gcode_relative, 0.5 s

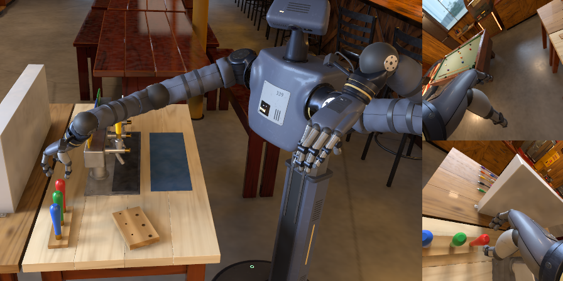R 735 -314 169, 0 0 -100, 65 -76 0, 46, tips 15 16 124, 24 78 125, 6 77 125, -10 40 66, -21 39 59. L 403 440 529, 0 0 -100, -100 0 0, 96, tips 15 12 123, 21 -106 124, 4 -106 125, -13 -107 122, -28 -104 102. Base. Camera 1055 953 969, -52 -71 -47, -82 56 6

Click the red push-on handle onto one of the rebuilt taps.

T1 G91 G1 X-0.1 Y-1.3 Z-29.2 A0.0 B0.0 C0.0 S43.1
T1 M100 (thumb) 0.1 -0.2 0.1
T1 M100 (index) -0.5 -0.5 0.0
T1 M100 (middle) 0.0 -0.7 0.2
T1 M100 (ring) 0.0 0.1 -0.1
T1 M100 (little) -0.2 0.0 0.5
